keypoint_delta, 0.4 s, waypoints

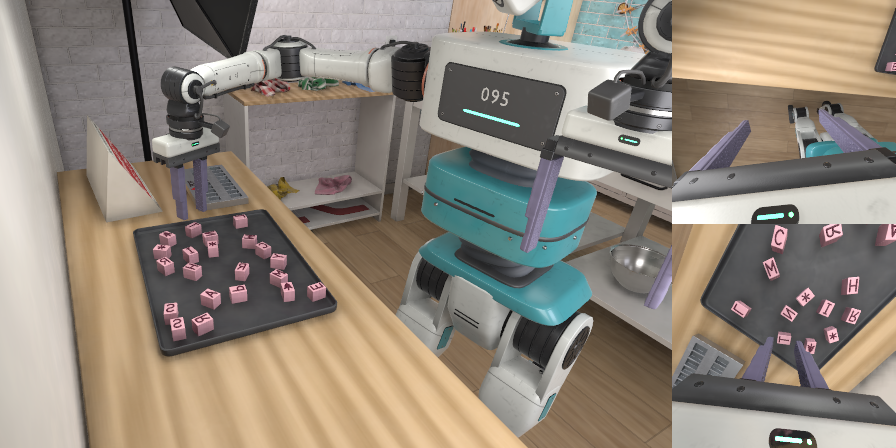R -279 462 887, -2 100 1, -56 0 -83, 40. L 304 275 443, 0 100 0, -68 0 73, 128. Base. Camera 530, 3 48 88, 100 -6 0

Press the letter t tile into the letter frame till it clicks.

R496504501507499498507500497 L500500500
